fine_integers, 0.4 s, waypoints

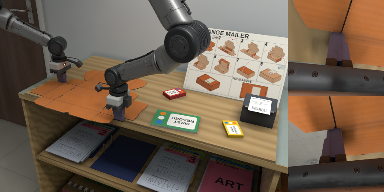R 77 -212 821, 0 0 -100, 100 0 0, 0. L 247 199 821, 1 0 -100, -100 -1 -1, 0. Base. Camera -733 -674 1404, 81 36 -47, 41 -91 2
7712,-21167,82111,22222,22158,-39,0,24658,19919,82110,-22314,22027,-43,0,0,0,0

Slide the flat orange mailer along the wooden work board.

5079,-21107,83921,22234,22171,9,45,22904,21037,83906,-22563,21897,-4,125,-24,4,-5
